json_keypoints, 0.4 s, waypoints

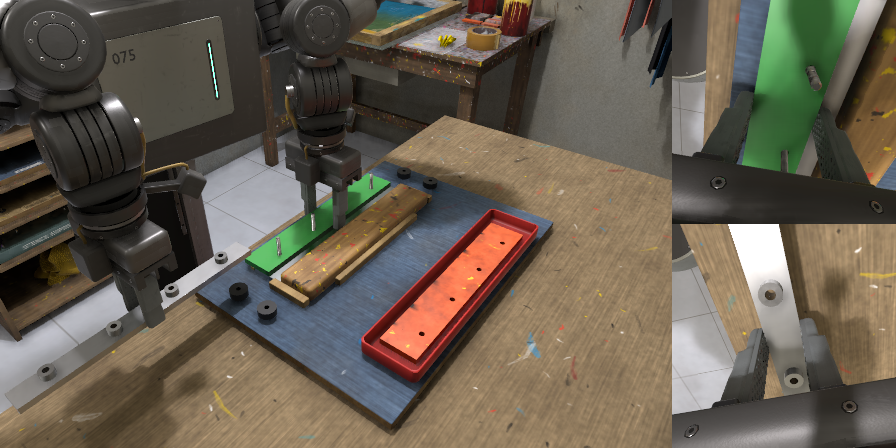R 447 -225 90, 0 0 -100, 99 15 0, 27. L 389 94 35, 0 0 -100, 99 15 0, 49. Camera 904 -339 507, -60 54 -59, 67 74 -2
{"right": {"points": [446.7, -225.1, 210.4, 423.6, -228.6, 90.4, 470.2, -221.6, 90.4]}, "left": {"points": [389.3, 94.3, 155.4, 423.4, 99.3, 35.5, 355.4, 89.0, 35.4]}}

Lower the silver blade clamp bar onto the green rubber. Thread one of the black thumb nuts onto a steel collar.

{"right": {"points": [446.5, -225.1, 211.1, 436.8, -226.6, 91.1, 456.6, -223.6, 91.1]}, "left": {"points": [388.7, 94.7, 154.6, 428.2, 100.3, 34.6, 349.3, 88.7, 34.6]}}
